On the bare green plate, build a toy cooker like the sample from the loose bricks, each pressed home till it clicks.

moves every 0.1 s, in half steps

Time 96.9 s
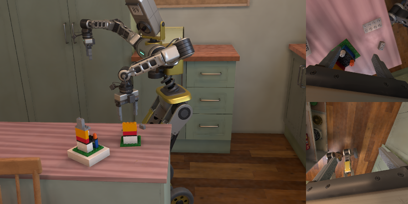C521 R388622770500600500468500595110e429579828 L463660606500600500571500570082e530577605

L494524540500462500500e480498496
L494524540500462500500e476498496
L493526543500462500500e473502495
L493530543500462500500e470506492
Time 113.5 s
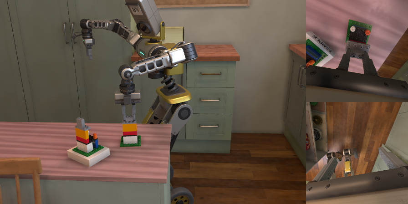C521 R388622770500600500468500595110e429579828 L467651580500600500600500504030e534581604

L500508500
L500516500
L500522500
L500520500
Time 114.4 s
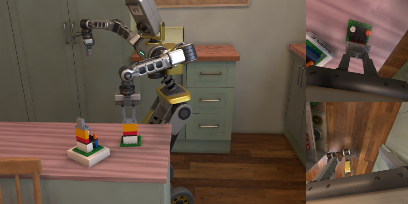C521 R388623770500600500468500595110e429580828 L467652580500600500600500504030e534582604

L500502500500500500510
L500502500500500500509
L500500500
hold
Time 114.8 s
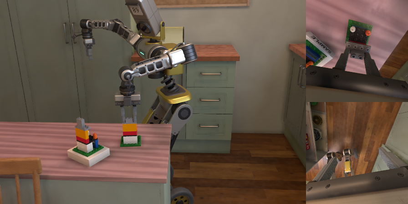C521 R388622770500600500468500595110e429579828 L467652580500600500600500504039e534582604

L500496500
L500484500
L498466501500498500500e499482507
L487452506500486500500
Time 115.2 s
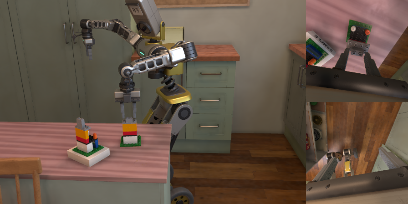C521 R388622770500600500468500595110e429580828 L467647581500600500600500506039e534580605

L477448513500474500503
L462466522500468500500
L452488529500464500500e459478497
L450506530500464500500
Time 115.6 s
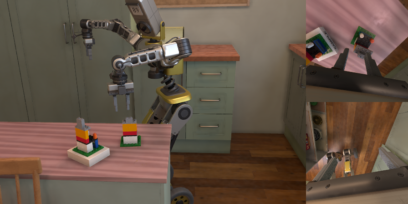C521 R388622770500600500468500595110e429579828 L459641585500600500596500527042e528576605

L453514526500464500503
L456518525501464502500
L458520524501464502500
L461520525501464502500
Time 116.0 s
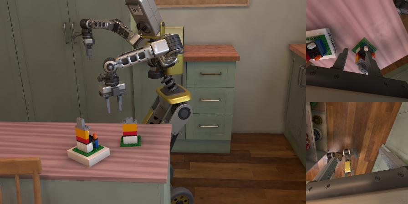C521 R388622770500600500468500595110e429579828 L449645591500600500585500553045e517572605

L462520522500464500503
L464520521500464500500
L464520521500464500500
L464518521501464502500
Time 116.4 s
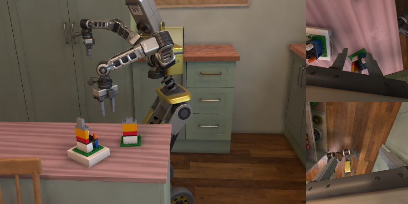C521 R388622770500600500468500595110e429579828 L440650596501600500565500576048e507569606

L464518521501464502500
L464520521500464500500e450488516
L462520522500464500503
L462520522498464501500e458502508
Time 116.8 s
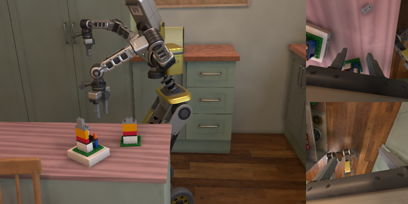C521 R388622770500600500468500595110e429580828 L431654601501600500541500591051e496567609

L464520521498464501500e463512501
L464520521500464500500e463516501
L462520522500464500500e464518503
L460522523501464502500e462520504
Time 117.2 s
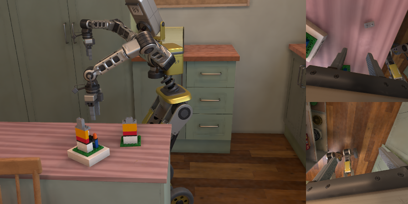C521 R388622770500600500468500595110e429579828 L423659606501600500514500599051e487570610

L458524524501464502500e460522505
L457526526500464500500e458522508
L457528526500464500500e456526509
L454534525500464500500e454526515
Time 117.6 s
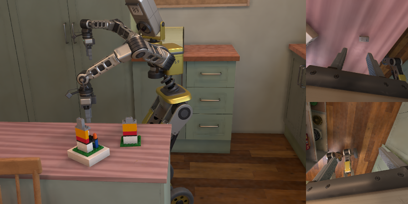C521 R388622770500600500468500595110e429579828 L413665612501600500486500599051e478575612

L456540525501468502500e454530515
L469538519501476502500e469532505
L486532509500486500500e485524500
L496518502e493514499
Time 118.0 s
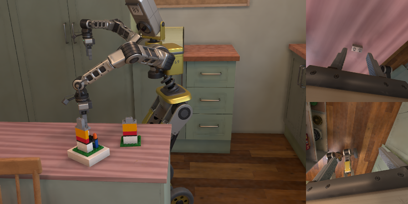C521 R388622770500600500468500595110e429579828 L408673615501600500471500596051e470582614

hold
hold
hold
hold
L500518500
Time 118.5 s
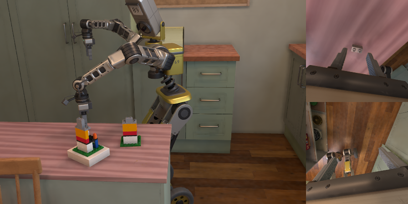C521 R388622770500600500468500595110e429579828 L407673615500600500471500596051e470582613

L500534500
L500538500e485512507
L502530499e484502512
L500516500e491498509
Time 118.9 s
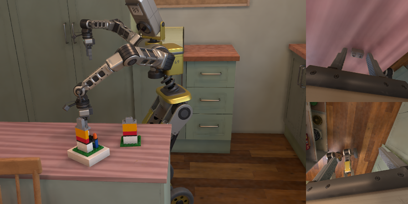C521 R388622770500600500468500595110e429580828 L408681615501600500471500596051e467585615

L499504498499500503500e497496503
Le500498500
L501500502500500500500
L501500502500500500460
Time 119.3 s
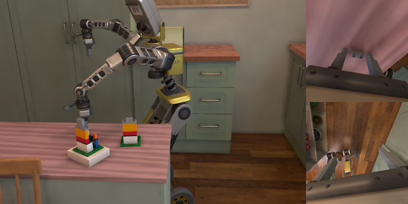C521 R388622770500600500468500595110e429579828 L408681615500600500471500596051e467584615

L500500500500500500460
L499500498500500500460
hold
L500498500
L504484498500496500500e510496493
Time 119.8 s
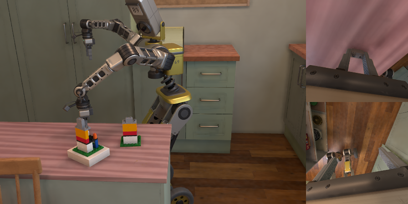C521 R388622770500600500468500595110e429579828 L408681615500600500471500596030e467584615

L512466492500492500500e524490485
L533452480500480500500e545472479
L552442469500470500500e562462476
L561446465499464498500
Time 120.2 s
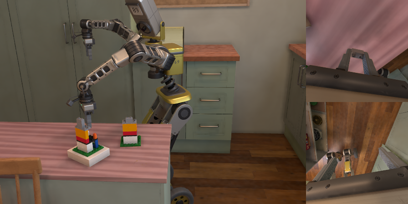C521 R388622770500600500468500595110e429579828 L414671611499600500458500591030e477578611

L559454466501462497500
L556460468502462499500
L556464468500464500500
L554466469499464498500
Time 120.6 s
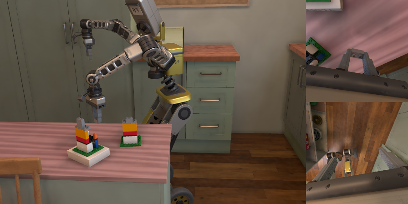C521 R388622770500600500468500595110e429579828 L427661603499600500434499575030e492573607

L552466469499462498500
L550466470500464500500
L551466472500464500500
L552466469499462498500
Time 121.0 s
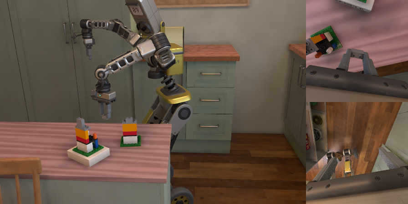C521 R388622770500600500468500595110e429579828 L439654597499600500415499553030e505571606

L552466469499462498500
L552466469500464500500
L556464468500464500500e554492508
L561464465501464497500
